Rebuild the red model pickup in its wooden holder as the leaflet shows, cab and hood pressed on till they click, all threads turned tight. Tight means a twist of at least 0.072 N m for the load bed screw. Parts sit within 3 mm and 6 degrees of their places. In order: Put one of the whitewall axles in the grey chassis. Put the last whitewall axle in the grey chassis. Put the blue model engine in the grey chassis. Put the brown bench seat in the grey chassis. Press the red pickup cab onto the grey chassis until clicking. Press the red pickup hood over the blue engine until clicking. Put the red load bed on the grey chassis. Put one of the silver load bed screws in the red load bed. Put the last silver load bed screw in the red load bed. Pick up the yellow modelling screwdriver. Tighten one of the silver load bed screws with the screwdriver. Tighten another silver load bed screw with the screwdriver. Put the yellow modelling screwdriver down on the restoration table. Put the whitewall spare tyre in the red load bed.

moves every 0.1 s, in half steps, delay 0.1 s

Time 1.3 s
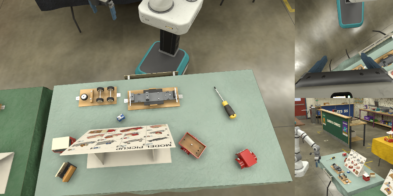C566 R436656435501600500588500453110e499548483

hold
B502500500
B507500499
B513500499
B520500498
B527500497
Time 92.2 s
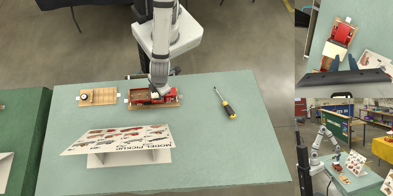C566 R507691337498600500558501419033e510555389

R641502477501442497500
R641500477501444497500
R643500478501444497500
R642502476499442498500
R642502476499442498500
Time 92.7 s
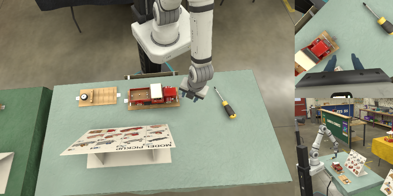C566 R543691330499600501591502459048e526557384

R641500477501442497500
R641500477501444497500
R641504477499444498500
R641510477499442498500
R624526479501450497500
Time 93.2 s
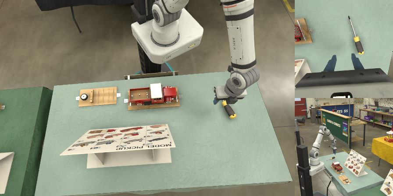C566 R580691324499600500600501509048e543564379

R596552484501462497500
R560566488499476498500
R531566495499488498500
R510548498499494498500
R502524499
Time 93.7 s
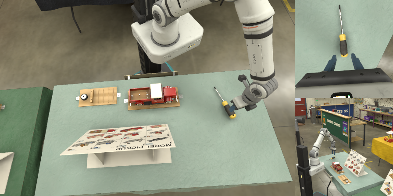C566 R598703321499600500594501534048e558576371

hold
hold
hold
R498520501500500500497
R496540502500500500496
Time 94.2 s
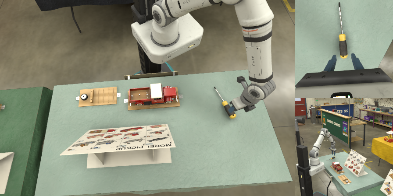C566 R598707321500600500594500535048e559578370

R497554499
R499556498500500500497
R500552500
R500544500500500500497
R500526500
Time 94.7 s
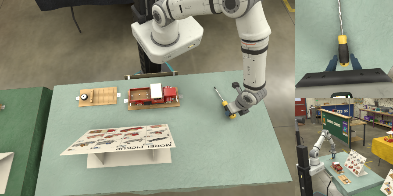C566 R597720321500600500594500535038e563585365

hold
hold
R501500502500500500497
R500500500500500500496
R500500500500500500497
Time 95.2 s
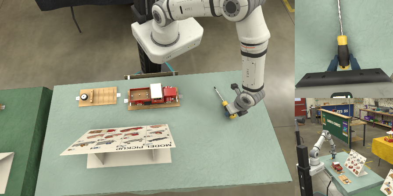C566 R597723321500600500594500535034e564588364

hold
hold
hold
R498472501
R496442502
R490412502499498498500
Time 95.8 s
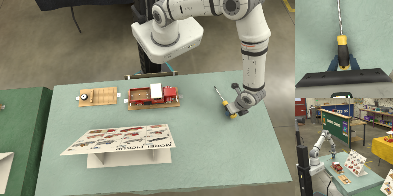C566 R597719321500600500594500535033e563586364

R482396504499496498500
R467394508500492496500
R448400512501486493500
R420412516500480491500
R399426519500476489497
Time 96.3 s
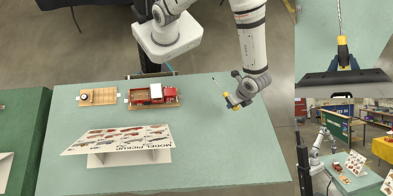C566 R589693323504600500591496542033e551569376

R379450523499472487496
R369472526498468486508
R365488526498468486500
R363496526497468484500
R363500526495466485500
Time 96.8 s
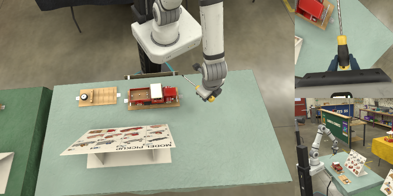C566 R559684329517599500577487563033e528556387

R361500527493466485500
R361500527493468485500
R361500527493468485500
R363502526492468486500
R363502526491470484500
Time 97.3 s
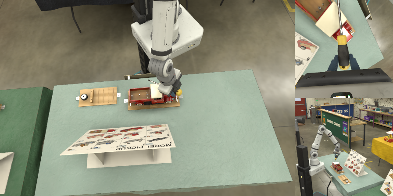C566 R520683337533594502549481585033e510553392

R361500527489470485500
R360500525489468485500
R361500527489468485500
R361500527488470483500
R361500527486472484500
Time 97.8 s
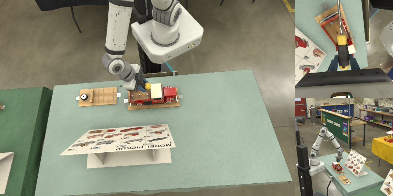C566 R484683344547588503521486597033e491557390

R361500527485472485500
R363502526485472485500
R371510525486474484500
R407532517491480489500
R449552509496490495500
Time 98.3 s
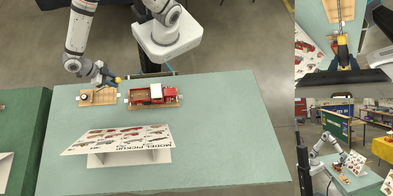C566 R450684351559580503496499600033e467567389

R477552502
R485540500500498500500
R487532499
R488528499
R493516499
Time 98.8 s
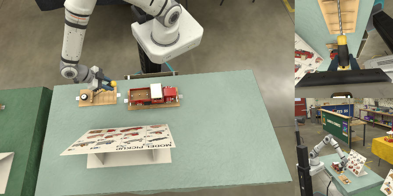C566 R444695351561579504493500600033e457576385

hold
R498502501
hold
R496498500500500504500
R481484497499500513500
R463470497497500523500
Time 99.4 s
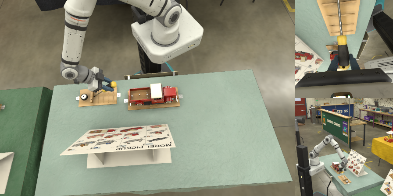C566 R444696351560580504493500600033e456577385

R448460497497502532500
R439456496497500537500
R432458495497500538508
R427466493498500540500
R422474493498500540500
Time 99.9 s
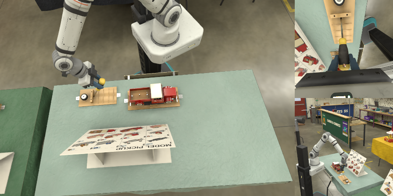C566 R431687350536593502493500600032e464568390

R421482494498500540500
R428488495497500537500
R439494496497500532500
R464498498498500521500
R488500499
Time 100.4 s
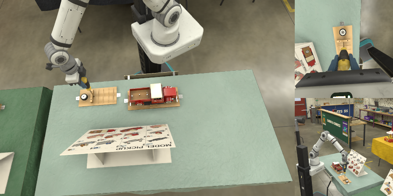C566 R411682349504600500493500600032e468565393

hold
hold
R500478500500500500490
R503454501
R514426507
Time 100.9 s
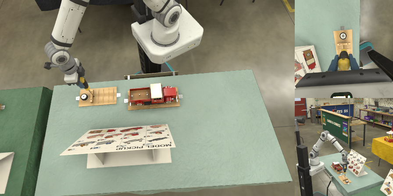C566 R410681349500600500493500600032e469564394

R532418512
R567436523
R602464531
R623480524
R629484508
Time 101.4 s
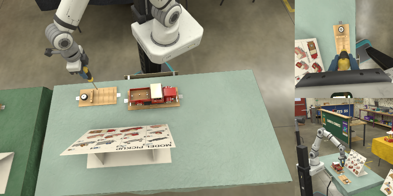C566 R420665352500600500493500600031e484555403

R627488489501498497500
R625488475
R621488461
R610488453
R584492458
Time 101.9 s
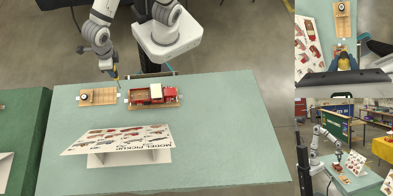C566 R456661350500600500492500600031e502549411

R556494468500500496500
R529496482
R510498493499500498500
hold
hold
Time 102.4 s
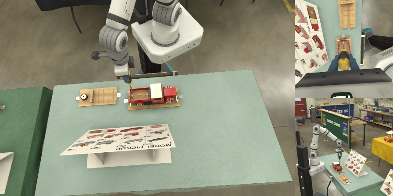C566 R469660343501600500492500600031e505549411

R497512497
R495526498
R493532499501498502500
R493530499
R497526499
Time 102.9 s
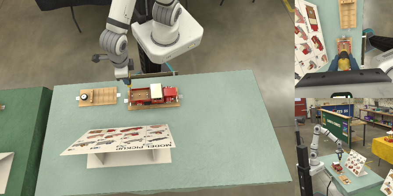C566 R468664343501600500492500600031e504549408

R499522498500508500500
R500512500500548500500
R501504502498590501500
R501504502498610501500
R500504500500614500500
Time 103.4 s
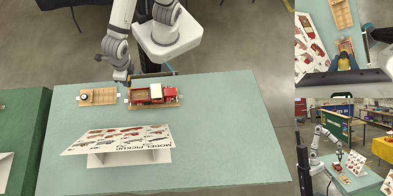C566 R468668343500600500524500597031e502550406

R500504500499616498500
R501504502500616500500
R501504502500616500500
R501504502500616500500
R501504502499616498500
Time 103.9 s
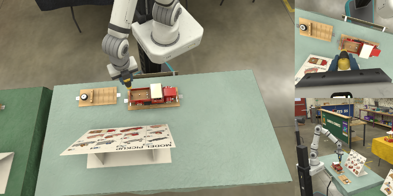C566 R468668343500600500596500529031e502550406

R501504502499616498500
R502504499500616500500
R502504499500616500500
R502504499499616498500
R500504500499616498500
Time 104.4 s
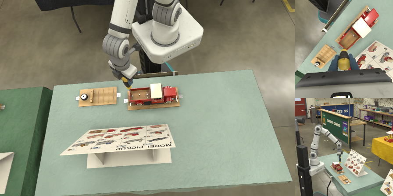C566 R468668343500600500573500431031e503550406

R501504497499616498500
R501504497499616498500
R501504497499616498500
R502504499497616499500
R502504499497616499500
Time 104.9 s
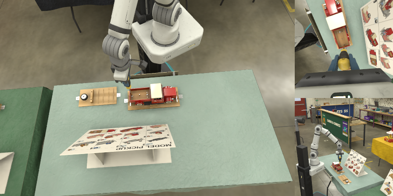C566 R468668343500600500477500403031e502550406

R499504498499616498500
R499504498499616498500
R499504498499616498500
R500504500498616501500
R499504498498610501500
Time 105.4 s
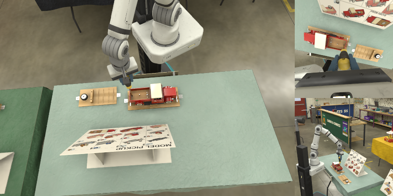C566 R468668343500600501404500472031e502550406

R499504498500570500500
R500502500500528500500
R500496500
R500488500498492501500
R500484500500452500500
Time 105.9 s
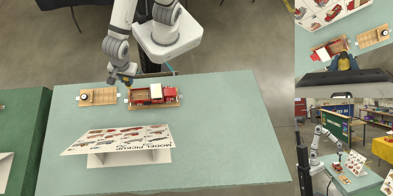C566 R468668342500600501403500524031e502550406

R503488501500408500500
R503492501500386500500
R503490501500382500500
R501490502500382500500
R501490502500382500500
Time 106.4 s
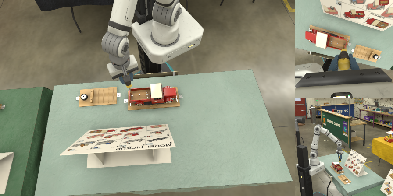C566 R468665343500600500414500449031e503549408

R503490501501380502500
R502490499501380502500
R500492500500382500500
R498492501502382499500
R501494502501380502500
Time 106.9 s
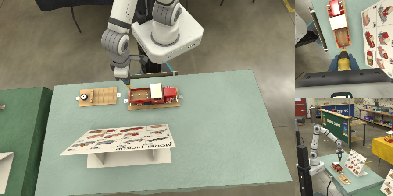C566 R469663343500600500505500400031e504549410

R503498501501380502500
R501500502501382502500
R498500501500382500500
R498500501500380500500
R500500500501380502500
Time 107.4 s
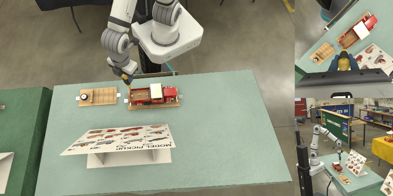C566 R469662343500600500586500448031e505549410

R500498500501382502500
R500498500501382502500
R499498498501380502500
R501500497501380502500
R501500497500382500500
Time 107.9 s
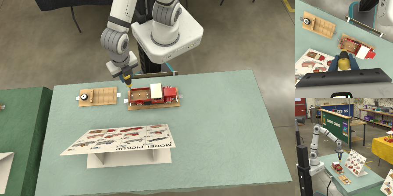C566 R469662343500600500579500561031e505549410

R500500500500390500500
R500500500500428500500
hold
hold
R500498500500500500500
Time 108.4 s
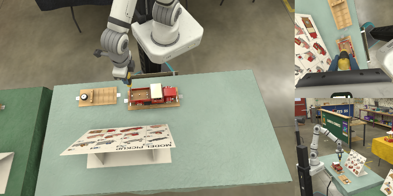C566 R469662343500600500516500599031e504549410

R498502501
R495514502
R492528501
R494530501
R497524499500508500500
R500514500500548500500
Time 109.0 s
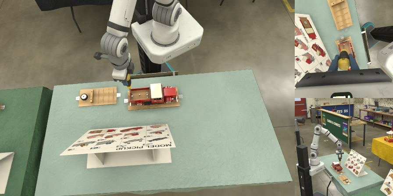C566 R468666343500600500516500599031e503550407

R501506502500592500500
R501504502500614500500
R501504502500618500500
R501504502500620500500
R501504502500620500500
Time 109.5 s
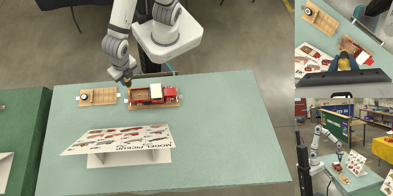C566 R468668343500600500580500560031e502550406

R502504499500620500500
R502504499500620500500
R502504499499620498500
R500504500497620499500
R502504499497622499500
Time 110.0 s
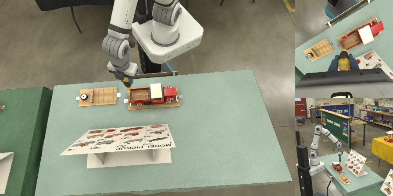C566 R468668343500600500590500457031e502550406

R502504499500622500500
R501504497500620500500
R499504498499620498500
R500504500497620499500
R500504500498620501500
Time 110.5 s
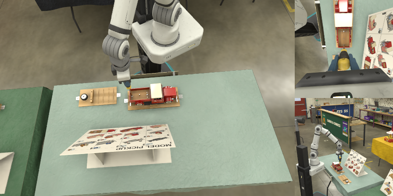C566 R468668343500600501504501400031e502550406

R501504497500620500500
R499504498500620500500
R499504498500620500500
R500504500498620501500
R500504500498620501500
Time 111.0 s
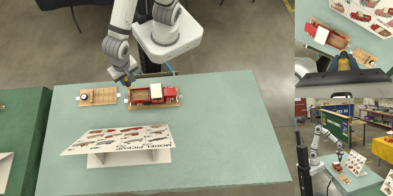C566 R468668343500600501413500450031e502550406

R498504501500612500500
R497504499500572500500
R500502500500528500500
R500496500
R500488500500494500500
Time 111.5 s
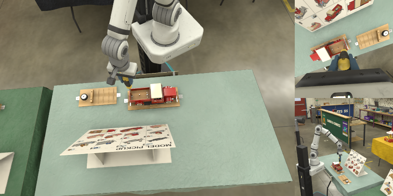C566 R468668342500600500403500523031e502550405

R500488500500452500500
R500494500500408500500
R503500501500386500500
R503500501500382500500
R501498502500382500500
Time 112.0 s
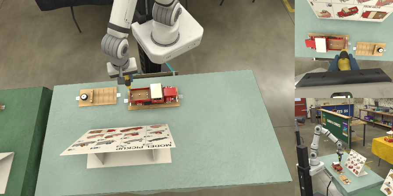C566 R468667343500600500405500469031e503550407

R500498500500382500500
R500500500500382500500
R501500502501380502500
R499500503501380502500
R499500503500380500500
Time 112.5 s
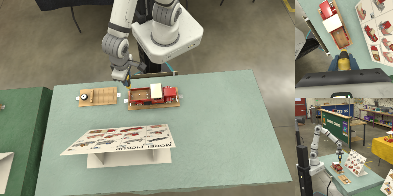C566 R468667343500600500483500401031e503550407

R498500501500382500500
R500498500500382500500
R500498500501380502500
R498500501501380502500
R498500501501382502500
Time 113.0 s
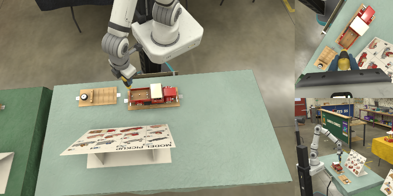C566 R468667343500600500572500431031e503549407

R498500501500382500500
R500500500500380500500
R500500500501380502500
R500498500501380502500
R499498498501382502500
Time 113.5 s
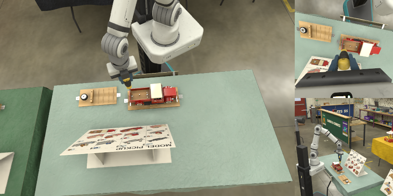C566 R468667343500600500590500543031e503550407

R497498499500382500500
R499502498500388500500
R500508500500428500500
R500512500500482500500
R500510500500544500500
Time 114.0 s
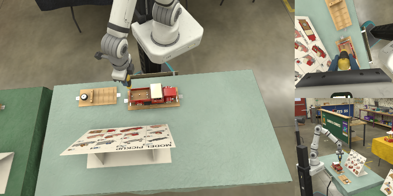C566 R468668343500600500518500598031e502550406

R501504502500592500500
R501504502500614500500
R501504502500620500500
R501504502499620498500
R501504502499620498500
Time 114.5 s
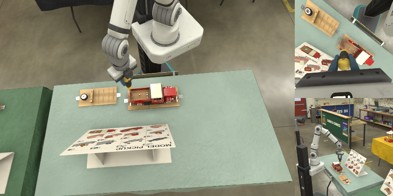C566 R468668343500600500580500560031e502550406

R502504499499622498500
R502504499500622500500
R502504499500620500500
R502504499499620498500
R500504500499622498500
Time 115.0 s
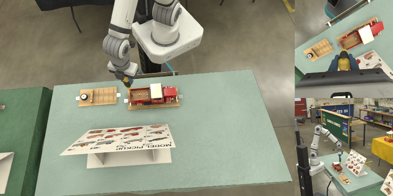C566 R468668343499600500590501457031e502550406

R501504497499622498500
R501504497499620498500
R501504497499620498500
R502504499497620499500
R500504500498620501500
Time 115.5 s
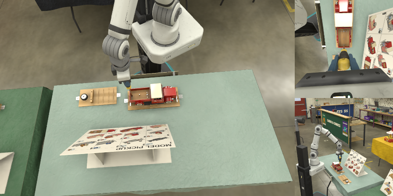C566 R468668343500600501504501400031e502550406

R499504498497622499500
R499504498499622498500
R499504498500620500500
R499504498500620500500
R497504499498622501500
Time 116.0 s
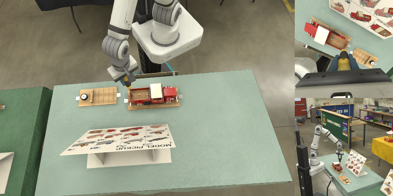C566 R468669343500600501413500450031e502550406

R497504499498614501500
R500504500498572501500
R500504500500528500500
hold
hold
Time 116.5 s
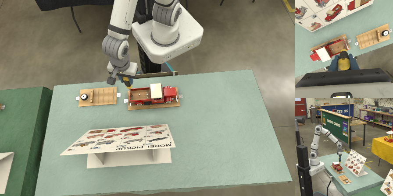C566 R468669343500600500403500523031e502550406

R500496500
R500490500500492500500
R500490500500452500500
R500494500500408500500
R502498499500386500500
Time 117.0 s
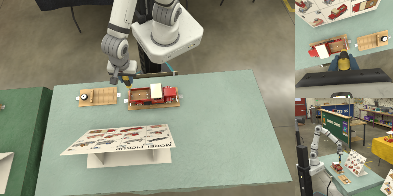C566 R468667343500600500400500500031e502550406

R503500501500382500500
R501500502500382500500
R501498502500382500500
R500498500501382502500
R501500502501380502500
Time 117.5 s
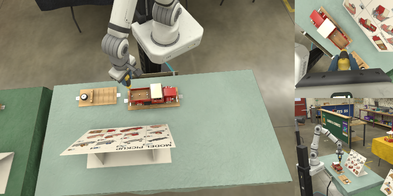C566 R468667343500600500443501418031e503550407

R499500503500380500500
R499500503500382500500
R498500501500382500500
R500500500501380502500
R500500500501380502500
